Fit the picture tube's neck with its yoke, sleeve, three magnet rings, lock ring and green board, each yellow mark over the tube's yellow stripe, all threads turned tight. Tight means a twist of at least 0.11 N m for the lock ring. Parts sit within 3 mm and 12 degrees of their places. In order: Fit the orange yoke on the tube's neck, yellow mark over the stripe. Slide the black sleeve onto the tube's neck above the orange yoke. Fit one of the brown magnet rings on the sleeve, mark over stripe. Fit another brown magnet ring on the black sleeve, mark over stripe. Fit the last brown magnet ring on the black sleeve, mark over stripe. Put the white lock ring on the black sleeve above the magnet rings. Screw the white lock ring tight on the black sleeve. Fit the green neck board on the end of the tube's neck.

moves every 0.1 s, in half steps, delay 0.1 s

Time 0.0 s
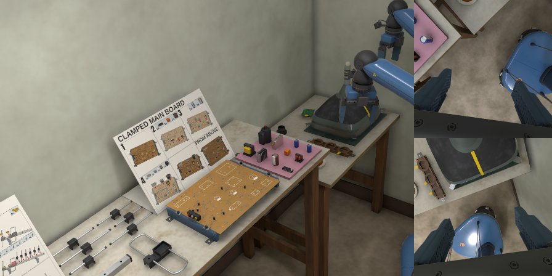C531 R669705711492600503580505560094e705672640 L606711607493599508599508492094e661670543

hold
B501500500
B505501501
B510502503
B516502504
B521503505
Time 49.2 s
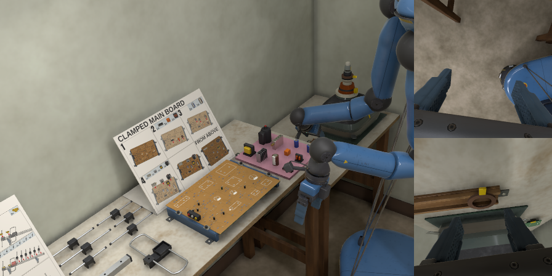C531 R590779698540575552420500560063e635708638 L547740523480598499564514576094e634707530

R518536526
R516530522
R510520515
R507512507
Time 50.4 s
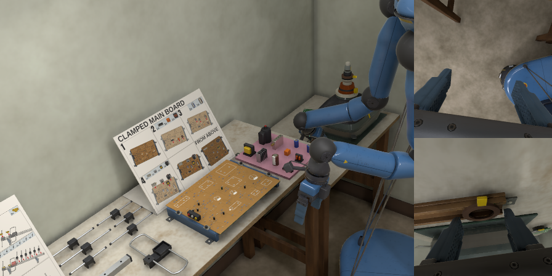C531 R594788704540575552421500561059e633707640 L547740523480598499564514576094e634707530

hold
hold
hold
R500478500500500500490
R501454504500498500500
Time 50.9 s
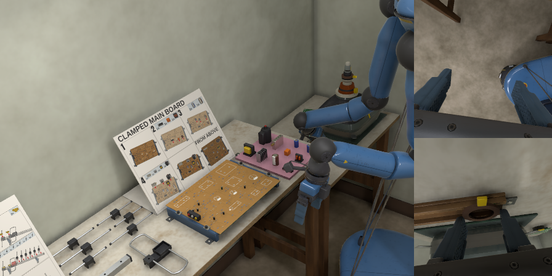C531 R594786704540575552421500561051e634707640 L547740523480598499564514576094e634707530

R504428516500490500500
R508406527500482500500
R512394539500472500500
R514392550502464500500
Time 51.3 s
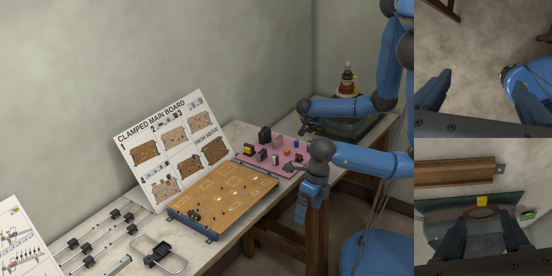C531 R596767709532576556413500550051e643708635 L547740523480598499564514576094e634707530

R517394558502458500500
R520396562502454498500
R522396563502450498500
R524400563502448500500
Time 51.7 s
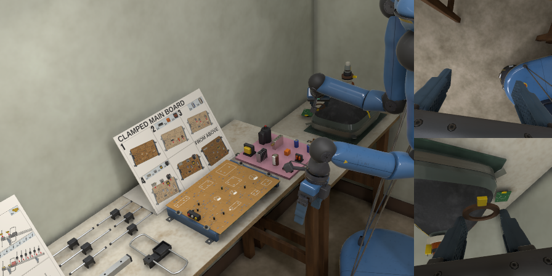C531 R600744722511576564401500517051e650708629 L547740523480598499564514576094e634707530

R528404560502446500500
R531410554500444500500
R536414549500444500500
R539420543502444500500
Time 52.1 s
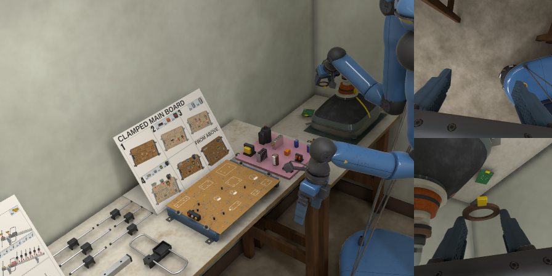C531 R607723734484576563403499476051e646708630 L547740523480598499564514576094e634707530

R544426538502444500500
R551434531502444500500
R560446523500442498500
R568458518500444498500
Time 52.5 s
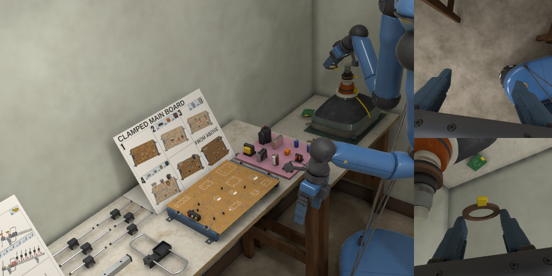C531 R618709741459576551422500437051e644708644 L547740523480598499564514576094e634707530

R569478516500448500500
R563496513500452500500
R548504511500464500500
R531506507500476500500
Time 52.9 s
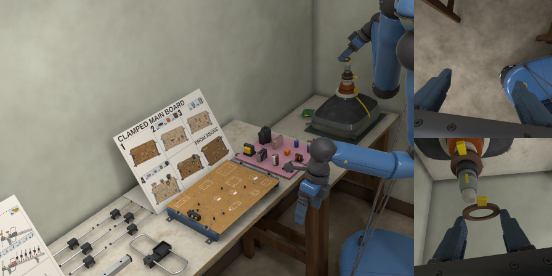C531 R632707744443575534449500414051e650705659 L547740523480598499564514576094e634707530

R515504504500488500500
hold
hold
R498516498
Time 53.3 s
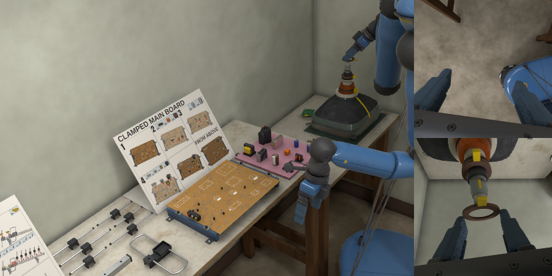C531 R634707745442575530454500411051e651704661 L547740523480598499564514576094e634707530

R498534498
R498546500500498500500
R500552500
R500546500
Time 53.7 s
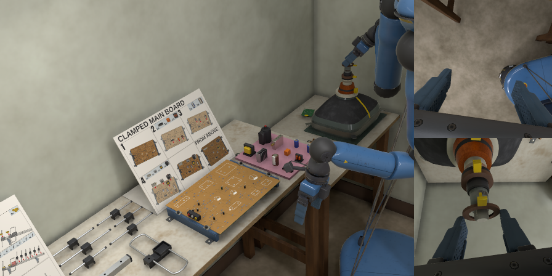C531 R633717745441575530454500411051e650705657 L547740523480598499564514576094e634707530

R502536498
R500526500
R500522500
R500522500
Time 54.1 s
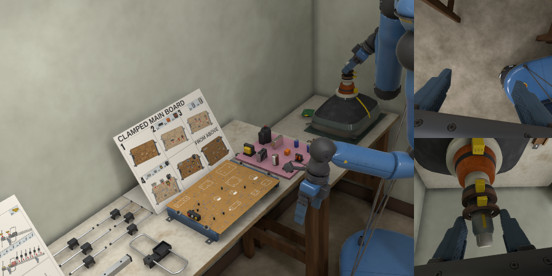C531 R633723745441575530454500411051e649706654 L547740523480598499564514576094e634707530

R500520500
R500512500
hold
hold
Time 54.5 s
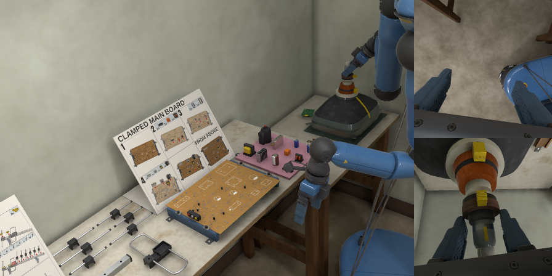C531 R633726745441575530454500411051e649706653 L547740523480598499564514576094e634707530

R500500500500500500512
hold
hold
hold
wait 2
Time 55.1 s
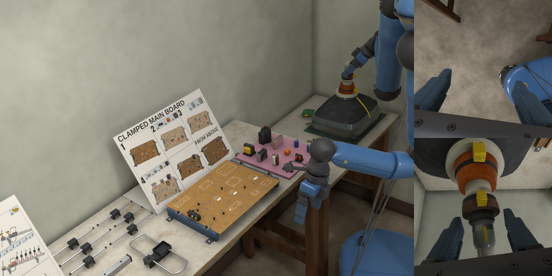C531 R633726745441575530454500411063e649706653 L547740523480598499564514576094e634707530

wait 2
R508488497
R507478495500500498500
R483474507500496498500
R448478516497492496500
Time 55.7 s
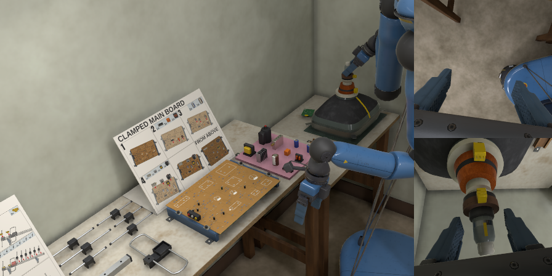C531 R634724744442576530454500411063e649706653 L547740523480598499564514576094e634707530

R413488513495484491500
R389498503494474487500
R384516482496468484500
R389532461495466483500
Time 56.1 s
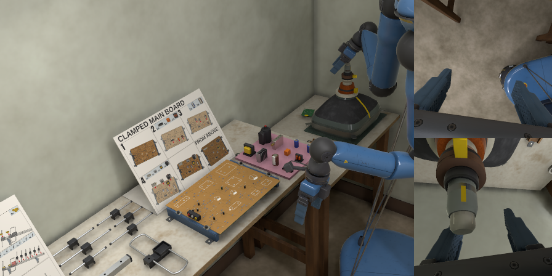C531 R617721746444580520466500406063e646704661 L547740523480598499564514576094e634707530

R398546445495466481500
R409554437497466480500
R418562430499464482500
R424568427501464482500
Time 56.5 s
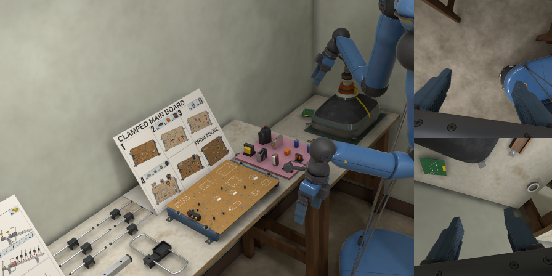C531 R594731736453588504491500400063e638704660 L547740523480598499564514576094e634707530

R430570424501464480500
R432570424503464481500
R434572425503462481500
R434574427505462481500
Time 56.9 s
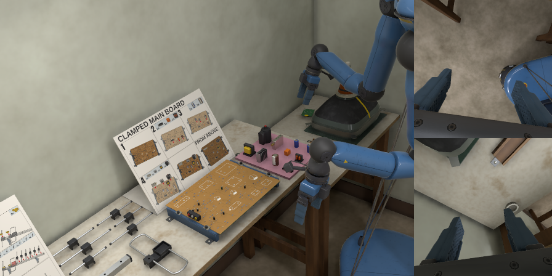C531 R576749717470595493523500403063e633705653 L547740523480598499564514576094e634707530

R433574431507464483500
R431574434507464483500
R426572439510464484500
R423570445512464484500
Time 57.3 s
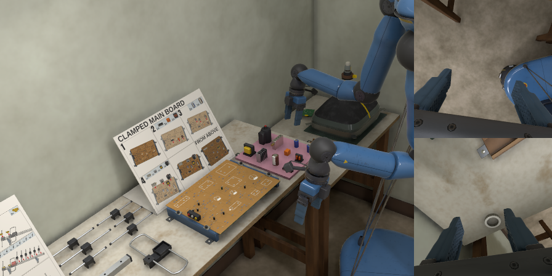C531 R562763703484598491547500412063e627705651 L547740523480598499564514576094e634707530

R422566451512466486500
R425560459510468488500
R445544470507476491500
R462528480505484495500
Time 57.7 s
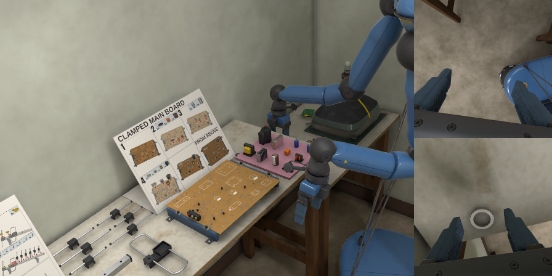C531 R545779692498600497568500427063e613700653 L547740523480598499564514576094e634707530

R484514490
R495502497
hold
R500500500500500500500
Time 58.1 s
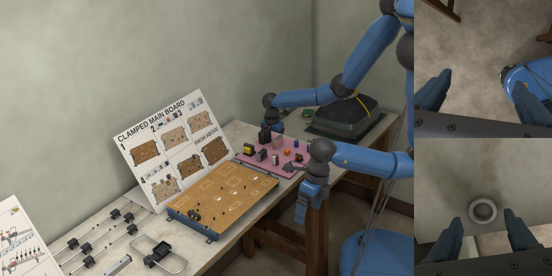C531 R540783690500600500573500432063e607698654 L547740523480598499564514576094e634707530

hold
hold
R500510502
R500522500
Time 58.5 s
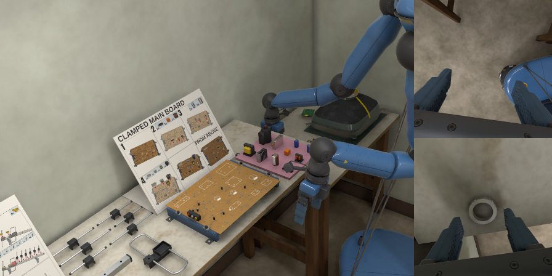C531 R540783690500600500574500432063e607698654 L547740523480598499564514576094e634707530

R500532500
R498536500
R500530500
R500520500
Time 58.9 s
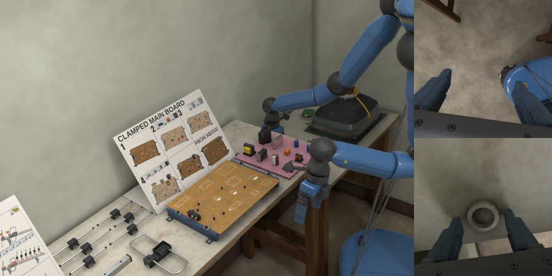C531 R540790690500600500573499432063e602695657 L547740523480598499564514576094e634707530

R502510500
R500504500
hold
hold
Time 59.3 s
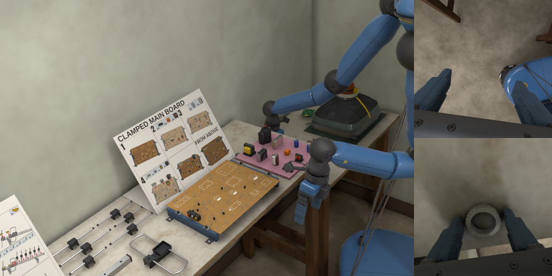C531 R540792690500600500573500432063e601694657 L547740523480598499564514576094e634707530

R500500500500500500477
R500500500
hold
hold
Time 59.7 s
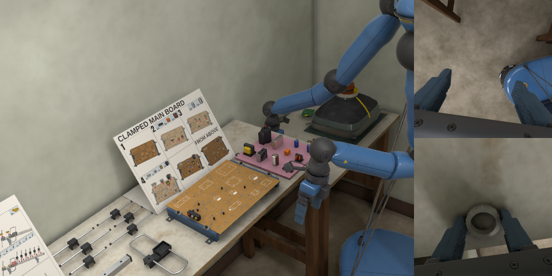C531 R540793690500600500573500432049e601694657 L547740523480598499564514576094e634707530

hold
hold
hold
R500500500500500500490
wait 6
R502500500
hold
hold
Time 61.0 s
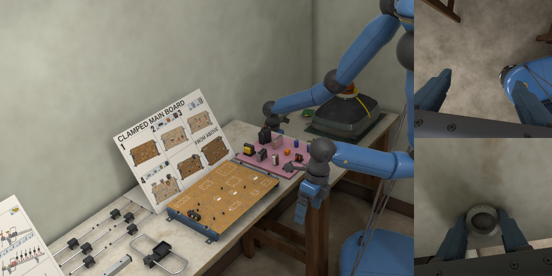C531 R540793690500600500573500432048e601694657 L547740523480598499564514576094e634707530

hold
R500496500 L500496500
R500486500e504490497 L500486500e500488500
R500474500e502474500 L500474500e500472500
R500462500e502464500 L500462500e500462500
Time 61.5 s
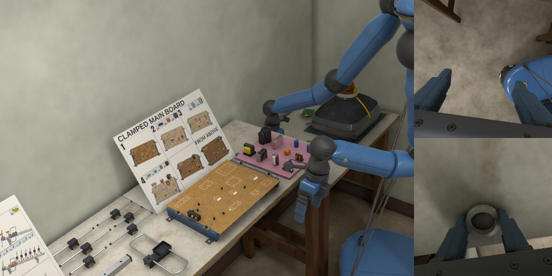C531 R540790690500600500573500432048e602692657 L546737523480598499564514576094e634704530

R502452500e508466497 L502452500e498460500
R502452500e508466497 L500452500e498460500
R500458500e502462500 L500458500e500460500
R500462500e500460500 L500462500e500460500
